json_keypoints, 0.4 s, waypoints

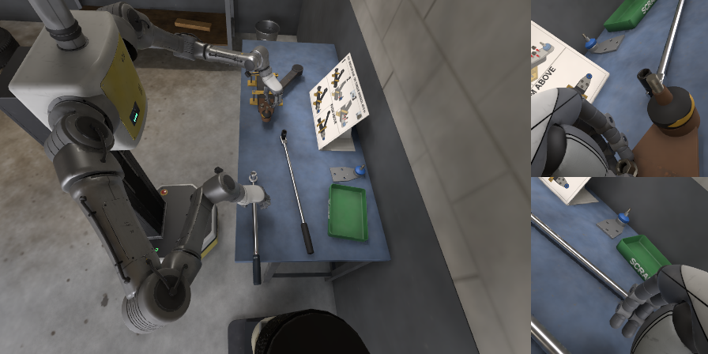R 486 -226 145, 0 0 -100, 99 17 0, 43, tips 14 21 134, 25 81 135, 7 80 136, -11 81 131. L 616 343 98, -1 0 -100, -74 67 1, 9, tips 17 -39 133, 25 -65 135, 6 -62 134, -11 -44 66. Base. Camera 442 -614 1025, 10 49 -87, 99 -8 7
{"right": {"points": [485.9, -226.8, 265.2, 454.9, -231.7, 145.1, 517.0, -221.0, 145.2], "thumb": [13.7, 21.0, 134.1], "index": [25.1, 80.5, 135.0], "middle": [6.5, 80.1, 135.5], "ring": [-11.3, 81.1, 130.9]}, "left": {"points": [617.4, 342.3, 218.4, 605.4, 352.4, 98.5, 626.6, 333.1, 98.2], "thumb": [16.7, -38.6, 133.1], "index": [25.3, -65.2, 134.7], "middle": [6.2, -61.8, 134.1], "ring": [-10.7, -43.7, 66.4]}, "base": [0.0, 0.0, 0.000]}

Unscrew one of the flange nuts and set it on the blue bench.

{"right": {"points": [485.9, -227.4, 265.1, 454.8, -232.3, 145.0, 517.1, -221.6, 145.2], "thumb": [13.5, 20.1, 134.5], "middle": [6.5, 80.9, 135.6], "ring": [-11.3, 81.0, 131.0]}, "left": {"points": [616.7, 340.9, 219.0, 606.1, 338.7, 99.0, 625.7, 342.6, 98.9], "thumb": [17.6, -57.8, 126.3], "index": [23.3, -53.2, 130.6], "middle": [5.9, -52.7, 130.5], "ring": [-10.7, -44.8, 61.6]}, "base": [-0.1, 0.0, 0.000]}
